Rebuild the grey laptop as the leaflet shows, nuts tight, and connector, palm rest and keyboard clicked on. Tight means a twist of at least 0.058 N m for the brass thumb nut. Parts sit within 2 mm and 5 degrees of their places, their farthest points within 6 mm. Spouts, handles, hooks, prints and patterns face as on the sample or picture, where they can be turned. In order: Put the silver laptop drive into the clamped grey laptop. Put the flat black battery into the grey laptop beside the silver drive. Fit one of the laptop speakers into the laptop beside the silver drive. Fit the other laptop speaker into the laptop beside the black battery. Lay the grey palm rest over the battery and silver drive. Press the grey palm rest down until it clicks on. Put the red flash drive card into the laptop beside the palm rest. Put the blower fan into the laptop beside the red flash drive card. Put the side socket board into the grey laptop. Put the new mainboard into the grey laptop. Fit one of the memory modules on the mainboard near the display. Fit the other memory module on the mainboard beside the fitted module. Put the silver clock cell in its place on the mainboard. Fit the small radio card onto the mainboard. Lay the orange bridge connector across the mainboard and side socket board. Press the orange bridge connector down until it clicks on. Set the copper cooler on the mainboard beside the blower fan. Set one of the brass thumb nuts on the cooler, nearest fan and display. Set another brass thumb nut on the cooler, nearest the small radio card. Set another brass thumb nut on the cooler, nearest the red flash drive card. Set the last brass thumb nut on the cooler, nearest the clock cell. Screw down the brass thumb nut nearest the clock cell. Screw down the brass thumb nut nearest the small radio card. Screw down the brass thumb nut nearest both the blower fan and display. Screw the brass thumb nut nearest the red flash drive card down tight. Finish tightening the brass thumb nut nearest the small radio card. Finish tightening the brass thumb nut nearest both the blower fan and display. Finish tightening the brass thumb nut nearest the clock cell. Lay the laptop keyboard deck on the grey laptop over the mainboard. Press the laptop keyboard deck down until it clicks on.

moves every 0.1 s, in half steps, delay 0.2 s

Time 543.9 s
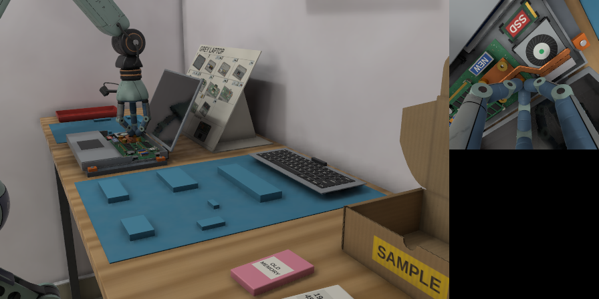C516 R434575564501600500577500564002t500490645i507504645m494505645e383451529

R499512499500608500500
R499512501500608500500t500502500i493499497m504494497
R499512501500606500500t500503500i492498497m505492496
R500514500500606500500t500503499i491498496m505491495
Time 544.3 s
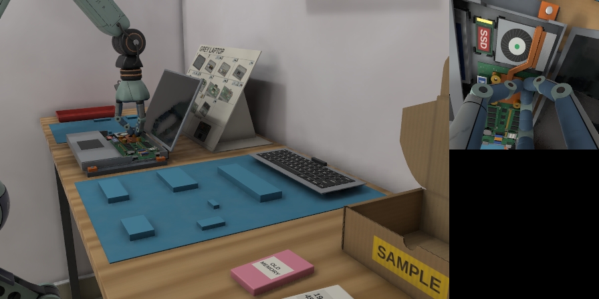C516 R434575563500600500600500493002t500491644i509502645m497508645e383451529

R500514500499606499500t500504499i490498496m506489495
R500512500499608499500t500504498i489498495m506488494
R499512499499602499500t500505498i488498494m506487494
R499512499500566500500t500505498i487497494m506486493
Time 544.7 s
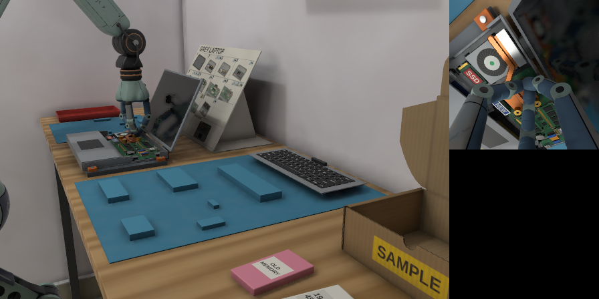C516 R434575564500600500566500425002t500492643i509500645m500510645e383451529

Rt500506498i486497493m506486493
Rt500507497i485497492m507486492
Ri484496491m507485491
R499510499t500508496i485495491m509487491
